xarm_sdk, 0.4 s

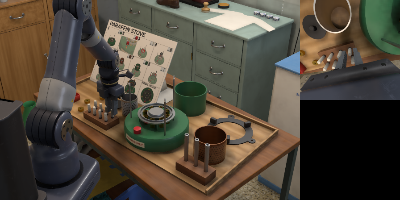R 469 -11 72, 0 0 -100, -42 -91 0, 23. Base. Camera -803 -616 946, 81 28 -51, 32 -95 -2
arm.set_servo_cartesian([469.5, -10.7, 72.0, -179.9, -0.2, -25.0])
arm.set_gripper_position(179)
base.move(0.0, 0.0, 0.0)

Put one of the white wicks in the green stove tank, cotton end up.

arm.set_servo_cartesian([470.0, -10.3, 70.7, -179.8, -0.3, -25.0])
arm.set_gripper_position(1)
